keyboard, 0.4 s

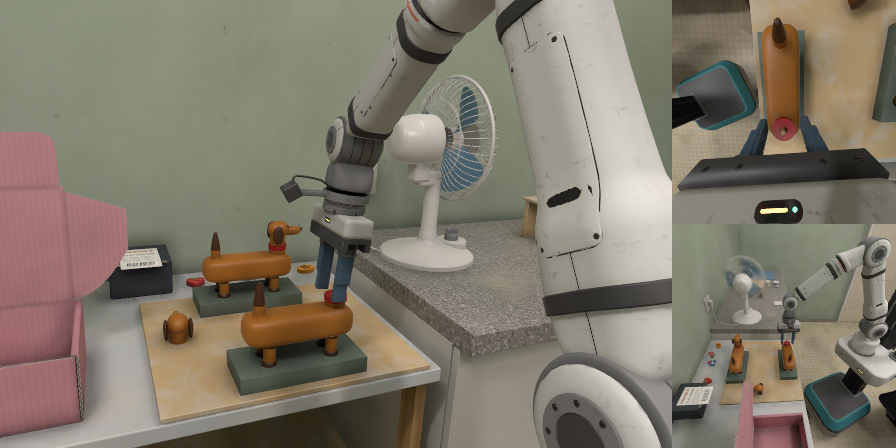R 7 307 748, -11 99 -6, -45 0 89, 46. Camera 445, 1 26 96, 100 -5 0

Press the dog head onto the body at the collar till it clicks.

> a46 r18 w8 i3 q16 l4 z20
